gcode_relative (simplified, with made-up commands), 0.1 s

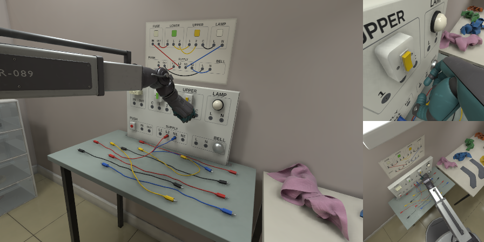R 784 50 982, 41 41 -82, 51 -84 -17, 4, tips 17 31 104, 18 65 105, 7 36 87, -8 31 78, -18 32 71. Base. Camera 239 -446 1191, 70 65 -29, 70 -71 8

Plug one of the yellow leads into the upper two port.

G91 G1 X-4.0 Y-7.0 Z-11.9 A-0.3 B0.1 C0.7 S8.0
